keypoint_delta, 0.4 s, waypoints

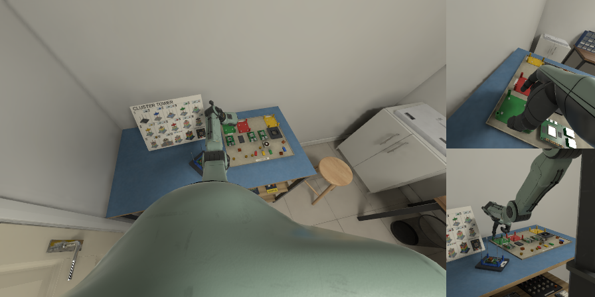R 40 806 724, -7 94 34, 98 0 21, 51, tips 20 8 149, 20 104 150, 8 52 90, -13 48 79. Base. Camera 870, 0 85 53, 100 0 0

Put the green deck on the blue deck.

R499544500497500500506500501t500499500i500500500m500500500r500500500 B500500500
